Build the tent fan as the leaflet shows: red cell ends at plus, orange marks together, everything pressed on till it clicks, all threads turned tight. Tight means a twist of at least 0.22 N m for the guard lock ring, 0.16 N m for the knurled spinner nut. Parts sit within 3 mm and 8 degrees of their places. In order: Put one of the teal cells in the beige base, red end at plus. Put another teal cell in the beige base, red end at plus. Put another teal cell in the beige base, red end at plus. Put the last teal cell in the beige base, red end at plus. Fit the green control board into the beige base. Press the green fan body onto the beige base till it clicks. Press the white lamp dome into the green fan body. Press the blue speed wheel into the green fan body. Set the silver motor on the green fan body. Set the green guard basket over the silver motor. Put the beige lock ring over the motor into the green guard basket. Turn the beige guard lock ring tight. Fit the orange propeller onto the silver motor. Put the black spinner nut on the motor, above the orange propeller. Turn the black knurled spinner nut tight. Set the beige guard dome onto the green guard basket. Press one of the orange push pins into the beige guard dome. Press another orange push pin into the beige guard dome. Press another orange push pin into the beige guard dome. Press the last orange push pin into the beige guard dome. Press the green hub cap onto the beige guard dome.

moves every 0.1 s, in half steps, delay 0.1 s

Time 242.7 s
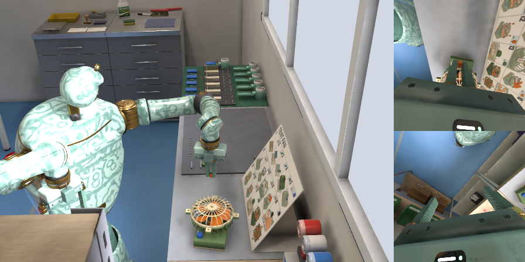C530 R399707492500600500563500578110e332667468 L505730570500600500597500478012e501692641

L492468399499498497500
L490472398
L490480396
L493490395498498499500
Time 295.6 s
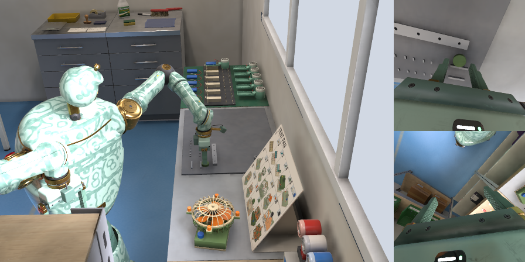C530 R399707492500600500563500578110e332667468 L500765648500600500499500400048e459684701

L500522500
L500522500502500501500
L500514500
hold
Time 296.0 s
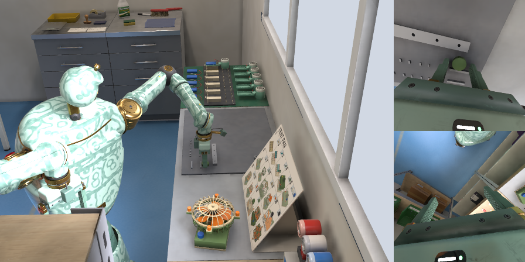C530 R399707492500600500563500578110e332667468 L501769647500600500499500400048e461685700

hold
hold
hold
L498500499500500500460
L498500499500500500460
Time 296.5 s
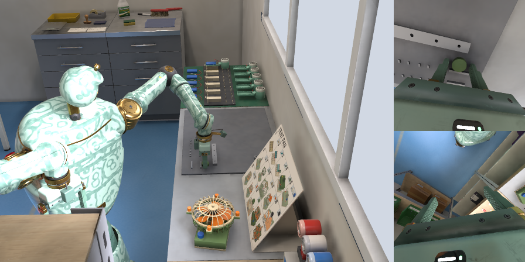C530 R399707492500600500563500578110e332667468 L501770647500600500499500400048e461685700

L500500500500500500466
hold
L500496500
L500486500
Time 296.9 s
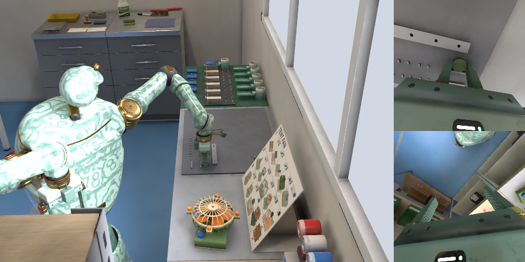C530 R399707492500600500563500578110e332667468 L501770647500600500499500400032e461685700

L499470497
L502446482500498500500
L501430463
L502430438500498500500
